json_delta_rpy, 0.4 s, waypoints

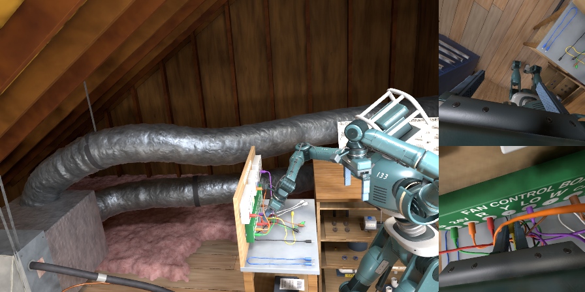R 536 -265 96, 53 -21 -83, -38 -93 -1, 13. L 331 250 448, 0 0 -100, 0 -100 0, 110. Base. Camera 886 1316 1038, -10 -94 -32, -98 14 -11

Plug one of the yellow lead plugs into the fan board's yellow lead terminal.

{"right": {"position": {"x": 0.5, "y": -0.4, "z": -7.7}, "rotation": {"roll": -0.3, "pitch": -0.4, "yaw": 2.5}, "grip": 0.00}, "left": {"position": {"x": 0.0, "y": 0.3, "z": 0.0}}, "base": {"forward": 0.1, "left": 0.0, "turn_left": 0.0}}
